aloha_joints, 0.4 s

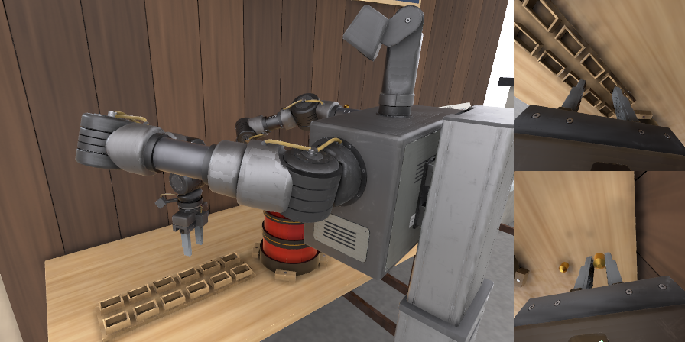R joints 95 0 -126 50 -64 27 -115, 658 -130 86, 0 0 -100, 98 -18 0, 21. L joints 100 35 -113 116 -71 1 13, 466 245 113, 0 0 -100, 41 -91 0, 50. Torso joints 681. Base. Camera -227 657 631, 68 -65 -35, -69 -72 0
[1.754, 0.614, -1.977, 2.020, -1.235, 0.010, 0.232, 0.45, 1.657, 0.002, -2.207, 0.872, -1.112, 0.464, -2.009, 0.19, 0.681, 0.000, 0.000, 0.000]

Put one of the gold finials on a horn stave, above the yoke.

[1.754, 0.614, -1.977, 2.021, -1.235, 0.009, 0.232, 0.45, 1.850, 0.192, -2.006, 1.402, -1.243, 0.336, -1.755, 0.00, 0.681, 0.000, 0.000, 0.000]
